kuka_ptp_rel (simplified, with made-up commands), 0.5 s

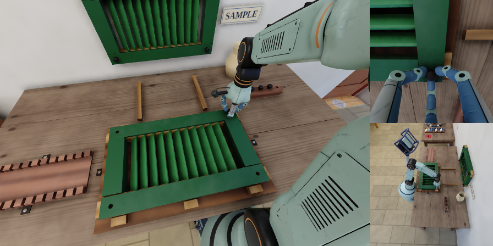R joints 10 1 114 2 56 19, 366 -62 64, -2 0 -100, 86 -50 -2, 20, tips 0 -19 146, 15 8 146, -15 9 146. Torso joints 194. Base. Head -11 56. Camera 47 196 517, 55 -11 -83, -19 -98 0

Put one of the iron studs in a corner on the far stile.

PTP_REL {A1 0.06, A2 -1.46, A3 -0.58, A4 -0.04, A5 1.38, A6 0.02}
GRIP(21.7)
SET_thumb({thumb_x 0.0, thumb_y -1.3, thumb_z 0.1})
SET_index({index_x 3.1, index_y 1.1, index_z 0.1})
SET_middle({middle_x -2.2, middle_y 1.0, middle_z 0.1})
